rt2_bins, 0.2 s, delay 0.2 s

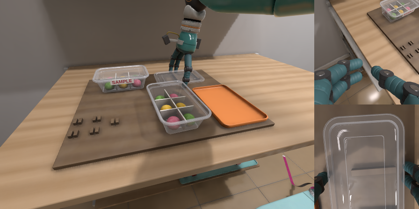R 624 -215 29, 1 14 -99, 100 -5 0, 113, tips 0 -67 146, 12 63 146, -12 63 146. L 433 302 171, 54 -37 -75, -57 -82 -1, 12, tips 0 15 146, 12 -14 147, -12 -14 147. Base. Head -14 36. Camera 192 -22 232, 78 -20 -59, -25 -97 0

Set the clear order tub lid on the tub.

0 128 128 128 128 128 128 63 128 129 128 128 127 128 128 127 128 128 128 128 128 128 128 230 128 128 128 128 128 128 128 128 128 128 128 128 128 128
